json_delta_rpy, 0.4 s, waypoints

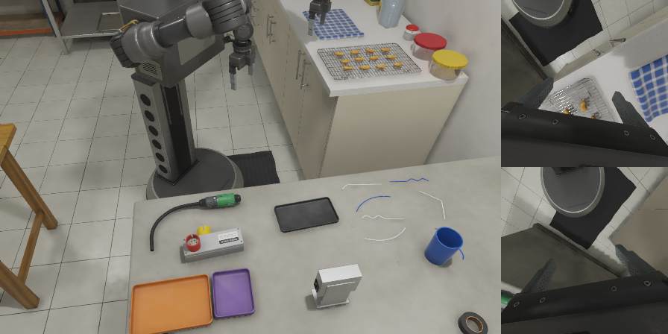R 313 33 162, 0 0 -100, 0 100 0, 110. L 409 482 217, 0 0 -100, 0 100 0, 110. Base. Camera 971 -958 929, -36 58 -73, 84 54 1

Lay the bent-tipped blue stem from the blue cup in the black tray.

{"right": {"position": {"x": 1.5, "y": -0.3, "z": -0.6}, "rotation": {"roll": 0.0, "pitch": 0.1, "yaw": 0.0}}, "left": {"position": {"x": 2.1, "y": -0.8, "z": -1.3}, "rotation": {"roll": 0.1, "pitch": 0.1, "yaw": 0.0}}, "base": {"forward": 27.6, "left": -1.6, "turn_left": -7.1}}
